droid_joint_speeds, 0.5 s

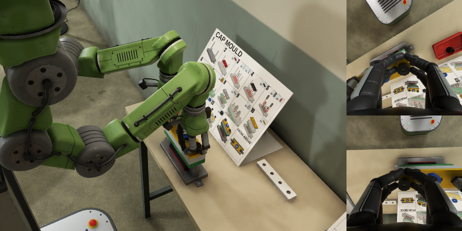R joints 0 -25 62 81 105 164 17, 428 -197 147, 0 0 -100, 3 100 0, 0, tips 18 -6 146, 18 6 146, -18 21 147, -18 -22 146. L joints -35 -12 73 48 127 139 39, 434 -47 147, 0 0 -100, 53 85 0, 0, tips 18 6 146, 18 -7 146, -18 -23 146, -18 21 146. Torso joints 765. Base. Camera 35 -767 920, 37 63 -68, 87 -48 2

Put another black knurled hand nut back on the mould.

[-0.08, 0.11, -0.06, -0.05, -0.01, 0.01, 2.24, 1.00, 0.000, 0.000, 0.000, 0.000, 0.000, 0.000, 0.000, 0.000, 0.000, 0.000, 0.000, 0.000, 0.07, 0.02, 0.23, -0.39, 0.18, -0.26, -2.07, 1.00, 0.000, 0.000, 0.000, 0.000, 0.000, 0.000, 0.000, 0.000, 0.000, 0.000, 0.000, 0.000, 0.000, 0.000, 0.000, 0.000]
